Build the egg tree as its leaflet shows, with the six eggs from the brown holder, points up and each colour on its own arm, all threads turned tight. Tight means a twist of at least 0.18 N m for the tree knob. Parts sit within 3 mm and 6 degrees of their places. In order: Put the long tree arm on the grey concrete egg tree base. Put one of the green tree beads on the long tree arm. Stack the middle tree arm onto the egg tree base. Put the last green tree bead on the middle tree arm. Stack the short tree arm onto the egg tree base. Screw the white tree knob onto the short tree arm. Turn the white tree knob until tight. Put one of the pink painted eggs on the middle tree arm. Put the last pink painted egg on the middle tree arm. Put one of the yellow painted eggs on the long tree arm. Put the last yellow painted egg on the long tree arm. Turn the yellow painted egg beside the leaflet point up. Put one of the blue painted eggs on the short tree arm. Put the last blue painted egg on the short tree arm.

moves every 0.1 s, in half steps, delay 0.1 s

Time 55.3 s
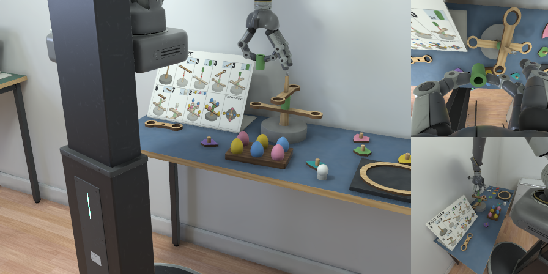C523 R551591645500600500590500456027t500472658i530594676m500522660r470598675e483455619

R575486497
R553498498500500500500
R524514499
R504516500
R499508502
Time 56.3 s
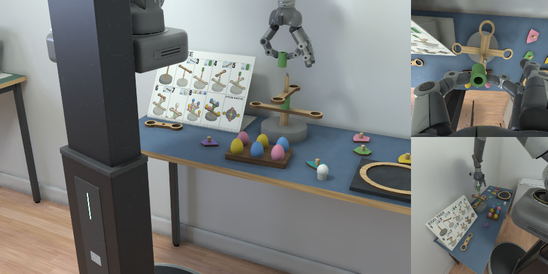C523 R568590645500600500590500456027t500472658i530594676m500522660r470598675e493461620

R522508502499500497500
R525512501
R519514500
R510518499
R503524499
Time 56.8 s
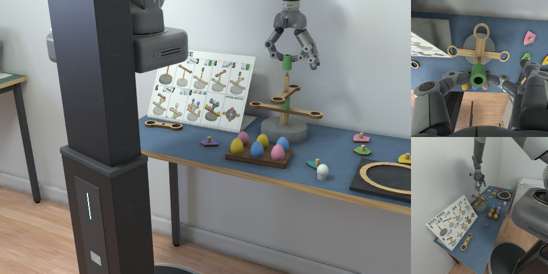C523 R572593645501600500590499456027t500472658i530594676m500522660r470598675e496464621

R500528500
R500526500
R500522500
R500522500
R500534500
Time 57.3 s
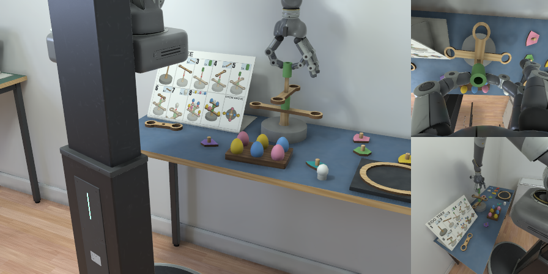C523 R573600645501600500590499456027t500472658i530594676m500522660r470598675e499467623

R500550500
R500556500
R500554500
R501536498
R500516500
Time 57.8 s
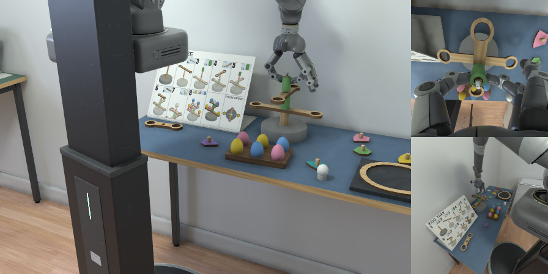C523 R573613645501600500590499456027t500472658i530594676m500522660r470598675e503475626

hold
R498502499
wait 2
Rt500503499m500493497
Rt500501500m500497499
Rt500499500m500501500
Rt500498500m500502500
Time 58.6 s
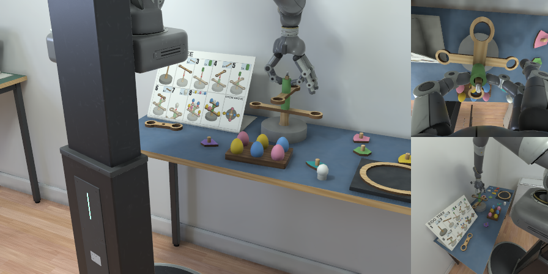C523 R573614645501600500590499456027t500471657i530594676m500522660r470598675e504476626

Rt500497500m500503500
Rt500496500m500504500
Rt500494500i500514493m500509500r500513492
R500498500t500496500i500517491r500520488
Ri500517490r500520487
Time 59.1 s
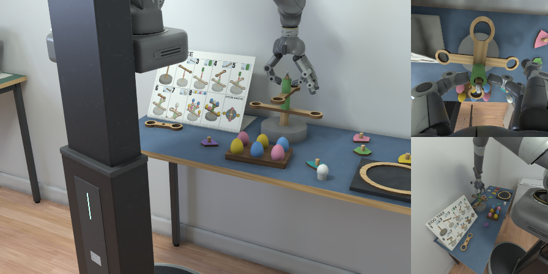C523 R573614645501600500590499456039t500466657i530601673m500529660r470604672e504476626

R500496500t500501501i500520486m500501500r500517487
R500478500t500499502i500514489m500497499r500509493
R500454500t500501501i500505496m500492498r500502498
R500424500500504500500t500502500i500502498m500499500r500502498
R498400499500510500500t500506498i500503498m500497499r500500499
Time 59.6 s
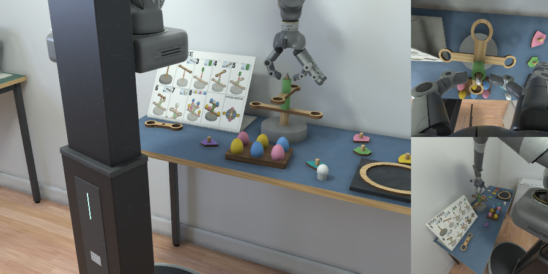C523 R572607645501600500590499456039t500465659i530618662m500528659r470621660e502473625

R494390501499516502500t500501499i500503497m500504501r500505496e456450484
R489392503499518502500i500505496e452454486
R472400506499520502500e445452482
R451412510499524502500r500504496e437452480
R425448514499526502500
